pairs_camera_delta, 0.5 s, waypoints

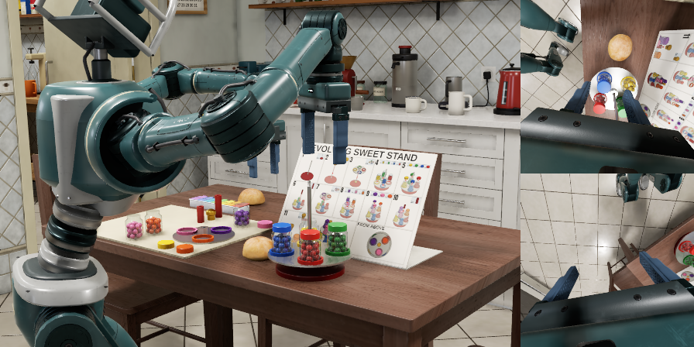R 109 -37 1304, 1 98 18, -37 -17 91, 110. L 9 -7 1848, 4 98 18, 75 -14 64, 59. Base. Camera 575, -2 -98 -18

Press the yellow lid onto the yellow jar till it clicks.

R: position x=+0 y=+0 z=+0 rotation rx=-0.1 ry=+0.0 rz=+0.0 | L: position x=-147 y=+67 z=+116 rotation rx=+0.3 ry=+3.1 rz=+1.0 | base forward=+0 left=+0 turn_left=+0.0
